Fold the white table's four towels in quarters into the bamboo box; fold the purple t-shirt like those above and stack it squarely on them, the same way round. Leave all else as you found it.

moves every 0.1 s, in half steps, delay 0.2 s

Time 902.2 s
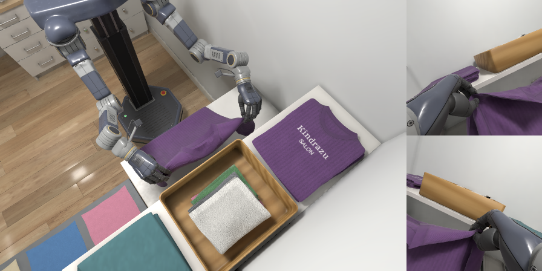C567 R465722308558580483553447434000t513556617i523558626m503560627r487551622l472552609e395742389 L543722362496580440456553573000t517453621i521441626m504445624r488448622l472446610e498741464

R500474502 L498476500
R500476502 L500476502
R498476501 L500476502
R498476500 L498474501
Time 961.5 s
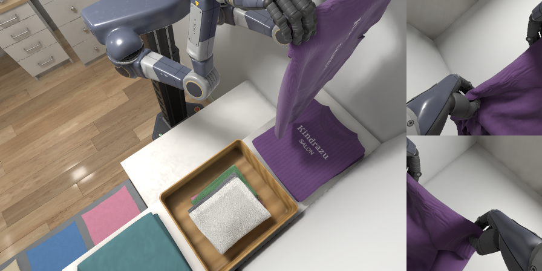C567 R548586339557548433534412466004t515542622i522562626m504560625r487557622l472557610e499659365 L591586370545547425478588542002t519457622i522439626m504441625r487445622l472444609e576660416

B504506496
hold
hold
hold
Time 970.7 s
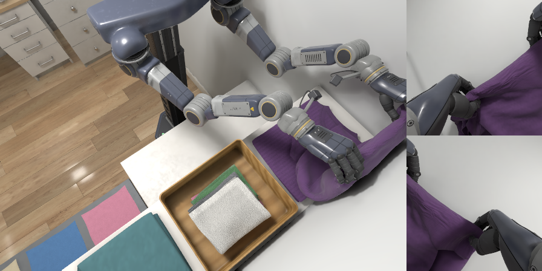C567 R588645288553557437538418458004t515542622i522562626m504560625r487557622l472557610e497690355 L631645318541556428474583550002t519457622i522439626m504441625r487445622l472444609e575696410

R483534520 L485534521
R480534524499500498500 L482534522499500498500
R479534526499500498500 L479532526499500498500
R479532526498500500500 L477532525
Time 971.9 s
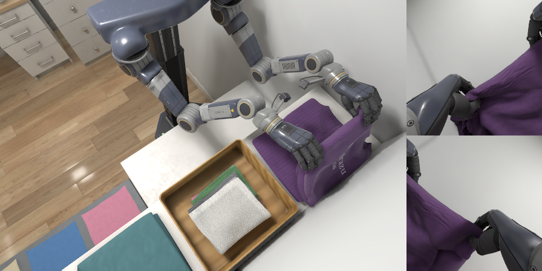C567 R577669303554553435536415461004t515542622i522562626m504560625r487557622l472557610e486722363 L621669333542552426476585546002t519457622i522439626m504441625r487445622l472444609e566727423

R481530526 L479530526499502498500
R481530526498500500500 L479530526
R482526524 L482526524
R485522521 L485522521
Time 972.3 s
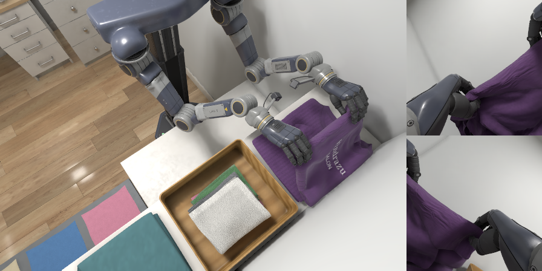C567 R573677309555552434535414462004t515542622i522562626m504560625r487557622l472557610e482729368 L617676339542551425477586545002t519457622i522439626m504441625r487445622l472444609e561734429

R488516514 L488514514498500500500
R492510508 L492508508
R495502505
L498500501
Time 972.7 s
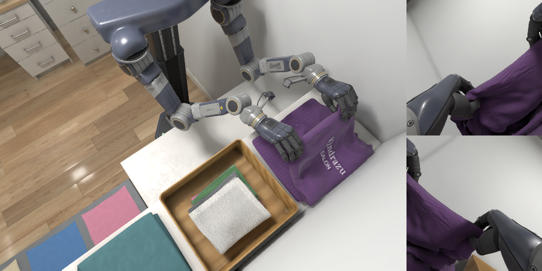C567 R571681312555551434535414463004t515542622i522562626m504560625r487557622l472557610e479733370 L615681342542550425477586545002t519457622i522439626m504441625r487445622l472444609e558738432

R496498501
hold
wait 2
R498498501499500498500
hold
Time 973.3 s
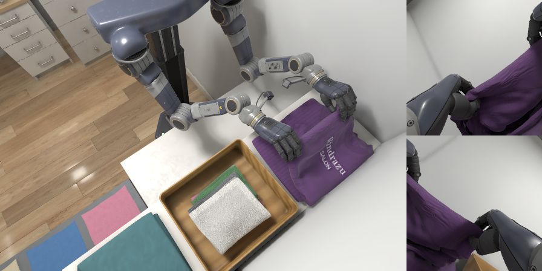C567 R571681313555551434535414462004t515542622i522562626m504560625r487557622l472557610e479733370 L614681343542550425477586545002t519457622i522439626m504441625r487445622l472444609e558738433

hold
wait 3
R495500503 L495500505
R492504506 L492504508
R488512514 L488510514
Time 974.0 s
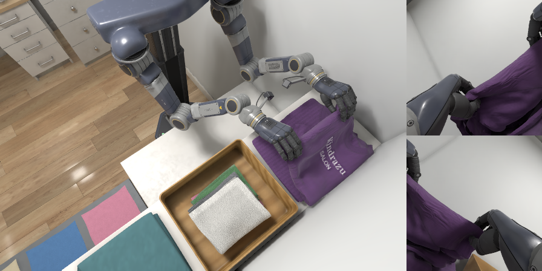C567 R571681313555550434534414463004t515542622i522562626m504560625r487557622l472557610e478734371 L614681343542550425477587545002t519457622i522439626m504441625r487445622l472444609e558738433

R485518519499500498500 L485516519499500498500
R482522522497502497500 L482520522497498497500
R482524524497502497500 L479524526
R482526524497500497500 L479526526499500498500
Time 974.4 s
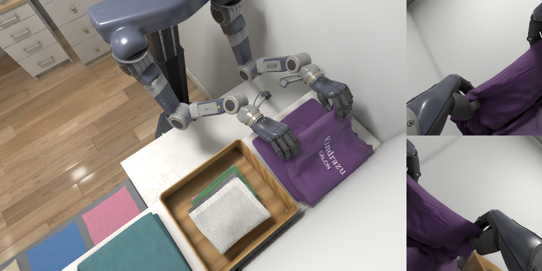C567 R569684315556550434534413463004t515542622i522562626m504560625r487557622l472557610e476736373 L613684345543550424478587544002t519457622i522439626m504441625r487445622l472444609e556741436

R482524524497500497500 L481526526499500498500
R481526526496500499500 L481526526497500497500
R481526526496500499500 L481524526
R480526524497500497500 L482524524499500498500
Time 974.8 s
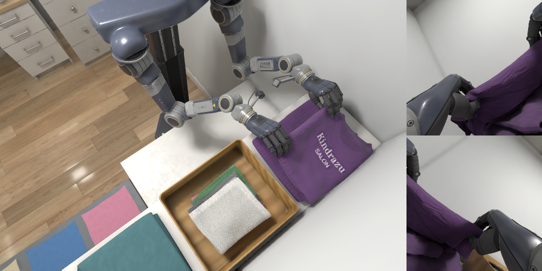C567 R565690320556547432532412465004t515542622i522562626m504560625r487557622l472557610e471741378 L609690351544548424479588543002t519457622i522439626m504441625r487445622l472444609e549746442

R480526524497500497500 L480526524499500498500
R482526524 L481526526496500499500r501502500
R484526525499500498500 L481524526496500499500
R484522525 L482522522
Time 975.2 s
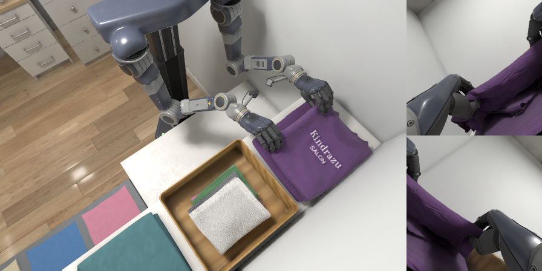C567 R561697326557544431531410468004t515542622i522562626m504560625r487557622l472557610e463747385 L605697357545545423480589541002t519457622i522439626m504441625r487445622l472444609e540750451

R485520521498500500500 L485520519499500498500
R488514514498500500500 L488514514
R492508508 L492508508
hold
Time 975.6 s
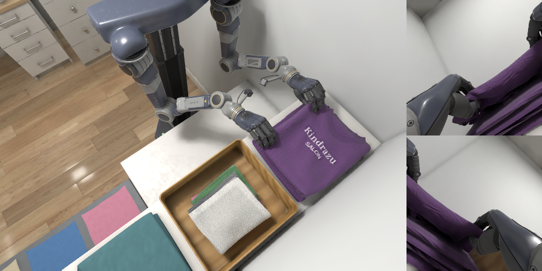C567 R558701330557543430530410469004t515542622i522562626m504560625r487557622l472557610e458749388 L602701361546543422481590539002t519457622i522439626m504441625r488445622l472444609e535752456

hold
hold
hold
R498498501
R500498502499500498500 L500498502
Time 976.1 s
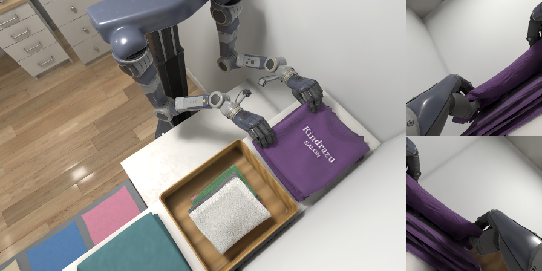C567 R558702331557543430530410469004t515542622i522562626m504560625r487557622l472557610e457750389 L601702362546543422481590539002t519457622i522439626m504441625r488445622l472444609e534752457

hold
hold
hold
hold
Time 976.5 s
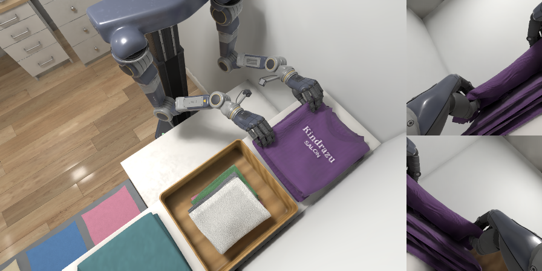C567 R558702331558542430529409470004t515542622i522562626m504560625r487557622l472557610e457750389 L601702362546543422481590539002t519457622i522439626m504441625r488445622l472444609e534752457

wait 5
R495498503 L495500503
R495500505 L494502507
R492502508 L492502508
R489504512500500502500 L491502512498502500500
R488504514 L490504514
R490504514502500500500 L491506512
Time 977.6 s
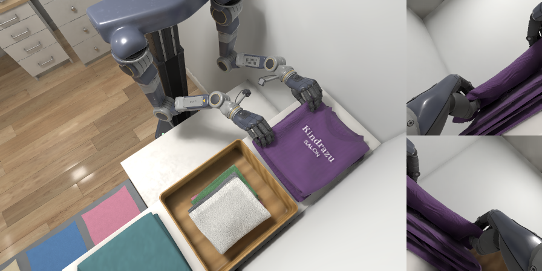C567 R557703332558542430529409470004t515542622i522562626m504560625r487557622l472557610e456750390 L600703363546543422482590539002t519457622i522439626m504441625r488445622l472444609e532752458

R491502510 L492504508
L494502507
hold
R498500501
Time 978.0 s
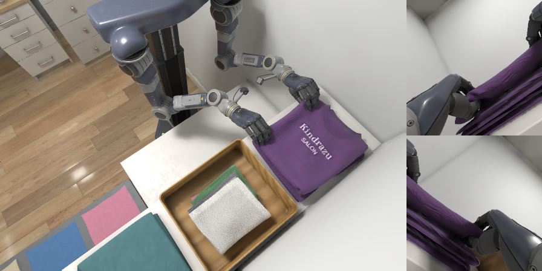C567 R555704334557543430530410469004t515542622i522562626m504560625r487557622l472557610e454751391 L599704365545542421482591538002t519457622i522439626m504441625r488445622l472444609e530753460

hold
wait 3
R498496501 L498496501t499483492
Lt499484493i499515495r500501499
R498494501t502511496i499488496m500494498r500499500l500501500 L498494500t498490496i499512496m501505498r500499499l500499500
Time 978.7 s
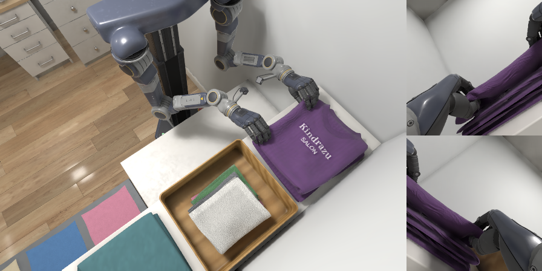C567 R555704334557543430530410469004t515542622i522562626m504560625r487557622l472557610e454751391 L599704365545542421482591538002t519457622i522439626m504441625r488445622l472444609e530753460

R498494501t500498500i499496498m500499499r500504500l500505500 L498494500t497503500i499504498m500500499r500495500l500494500
R498494500t500490503i499500500m500502500r500506500l500507500 L498494500t496511502i499499499m500497500r500492500l500493500
Rt500488502i499503500m500504500r501507499l500507500 Lt496511502m500497500l500493500
R498496500t500487502i500506500m500506500r500506500l500506500 L498496501t497513501i500495500m500494500r500494500l500493500
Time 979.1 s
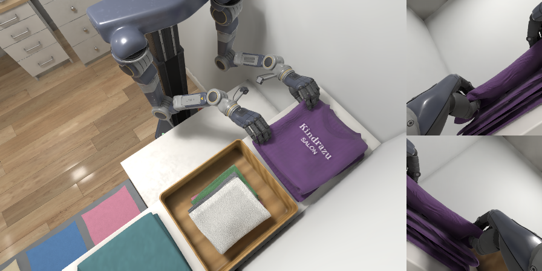C567 R555703334557543430530410469006t515540622i521561625m504561625r487559622l472560610e455750391 L599703365545542421482591538005t518460623i521439625m504440625r488442622l472441609e531753459

R498494500t500493501i500504500m500503500 L500494500t498508501r500496500
R498494500t500495500i500504500m500504500r500504500l500505500 Lt500506500i500495500m500495500r500495500l500494500
R498496500i500504500m500503500r500504500l500505500 L498496500i500496500m500496500r500496500
R500496500t500496500i500505500m500505500r500505500l500505500 L498496500t501503500i500495500m500495500r500495500l500495500
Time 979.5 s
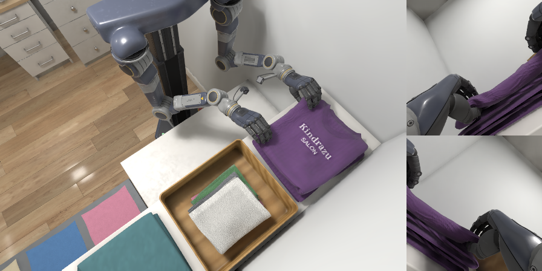C567 R556702334557543430530410469024t515527625i521566625m504566625r487566622l472567610e455750390 L599702364545542421482591538024t514473624i521435625m504434625r488435622l472432609e531753459

R500494500 L498494500t500503500r500496500
Rt500495500i500504500m500505500r500505500l500504500 Lt500505500i500495500m500495500r500495500l500495500
R498496500t500497500 L498494501
R498496500t500495500i500505500m500505500r500505500l500505500 L498494500t500505500i500495500m500495500r500495500l500495500
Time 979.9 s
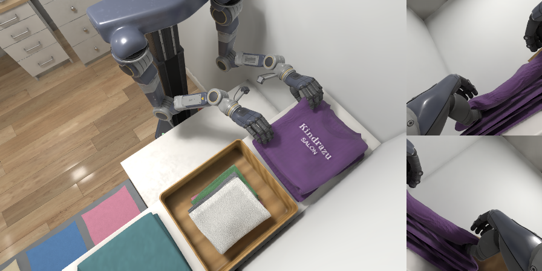C567 R556702334557543430530410469032t515523625i521570625m504570625r487571622l472573610e456750390 L599702364545542421482591538031t515476624i521430625m504429625r488429622l472427609e532752458

R498494500t500497500m500503500r500503500 L498494500t500504500l500496500
Rt500495500i500505500m500505500r500505500l500506500 L498496500t500505500i500495500m500495500r500495500l500495500
R498494501498500500500i500503500m500503500r500503500l500503499 L498496500t500504500
R498494500t500494500i500505500m500505500r500505500l500505499 L498496500t500505500i500495500m500495500r500495500l500495500
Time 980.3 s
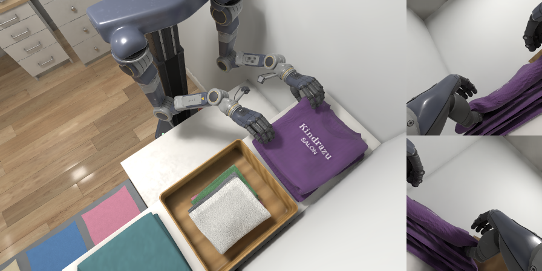C567 R556701333557543430530410469043t515518625i521576625m504576625r487576622l472578610e457750389 L600701364545542421482591538043t515482624i521424625m504424625r488423622l472421609e533752458

R498494500t500497500i500503500m500503500r500503500l500503500 L498494500m500497500l500497500
R498496500t500494500i500506500m500505500r500506500l501505500 Lt500506500i500495500m500495500r500495500l500495500
R498496500t500497500i500503500m500503500r500503500l500503500 L498494500t500504500i500497500m500497500l500497500
R498496500t500494500i500506500m500506500r500506500l500505500 L500494500t500506500i500495500m500495500r500495500l500495500
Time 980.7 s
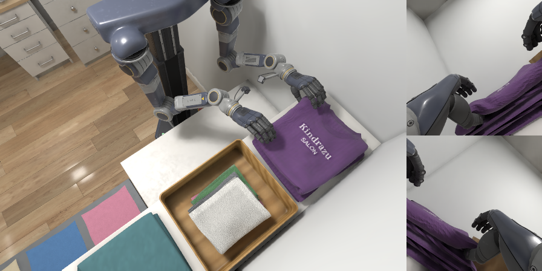C567 R556700333557542430530409470053t515513625i521580625m504581625r487581622l472583609e457750389 L600700363545542422482590538053t515487624i521419625m504419625r487419622l472416609e533752457

R498496500i500504500 Lt500505500
L498498501i500497500
R498498501 L498498501
Lt500504500
